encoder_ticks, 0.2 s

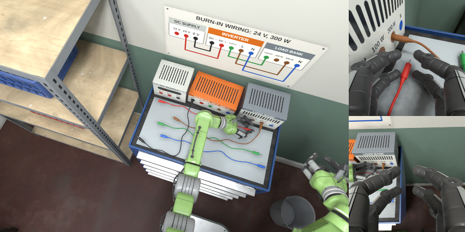R joints -2 -24 90 95 56 -145 148, 507 -190 318, 76 0 -65, 0 -100 0, 18, tips 18 -17 146, 18 17 147, -18 17 146, -18 -17 147. L joints 2 26 22 45 92 -94 37, 673 -3 27, 25 -87 -42, -96 -28 0, 17, tips 19 17 147, 18 -16 146, -18 -18 147, -18 17 147. Torso joints 766. Base. Camera 212 238 1141, 35 10 -93, 30 -95 1
2026,1779,3073,3125,2684,400,3733,18,18,-17,146,18,17,147,-18,17,146,-18,-17,147,2070,2344,2293,2564,3095,980,2465,17,19,17,147,18,-16,146,-18,-18,147,-18,17,147,766,0,0,2048

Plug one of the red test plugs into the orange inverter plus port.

2026,1781,3073,3122,2684,400,3734,18,18,-17,146,18,17,147,-18,17,147,-18,-17,147,2069,2349,2290,2558,3091,980,2466,7,19,11,146,18,-12,146,-18,-12,146,-18,12,147,766,0,0,2048
